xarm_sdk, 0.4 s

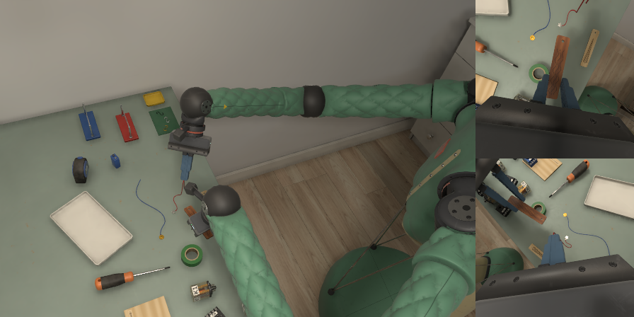R 783 355 970, -15 57 -81, 96 28 2, 0. L 666 452 931, 28 -15 -95, -47 -88 0, 24. Camera 390 992 1988, 22 -59 -78, -89 -44 8
right.set_servo_cartesian([782.8, 354.8, 970.0, 178.8, -35.9, 107.2])
right.set_gripper_position(0)
left.set_servo_cartesian([665.9, 451.8, 930.9, 179.9, -18.3, -27.9])
left.set_gripper_position(186)

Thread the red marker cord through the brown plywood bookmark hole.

right.set_servo_cartesian([767.2, 373.4, 991.5, 179.4, -49.9, 94.9])
right.set_gripper_position(1)
left.set_servo_cartesian([668.5, 418.2, 930.6, 179.3, -19.9, -15.4])
left.set_gripper_position(139)
